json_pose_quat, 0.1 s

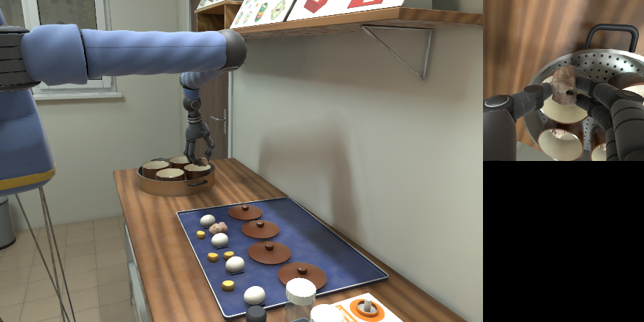R 822 73 133, 20 4 -98, -98 6 -19, 30, tips 0 -27 176, 15 24 177, -15 28 178. Base. Camera -81 -1188 599, 64 71 -29, 74 -67 2
{"arm": {"position": [0.822, 0.073, 0.133], "rotation": [0.085, -0.683, 0.724, -0.053], "gripper": 0.030, "thumb": [0.000, -0.027, 0.176], "index": [0.015, 0.024, 0.177], "middle": [-0.015, 0.028, 0.178]}, "base": [0.000, 0.000, 0.000]}

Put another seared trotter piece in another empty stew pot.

{"arm": {"position": [0.841, 0.117, 0.119], "rotation": [0.090, -0.682, 0.724, -0.055], "gripper": 0.015, "thumb": [0.000, -0.017, 0.172], "index": [0.015, 0.017, 0.175], "middle": [-0.015, 0.015, 0.174]}}
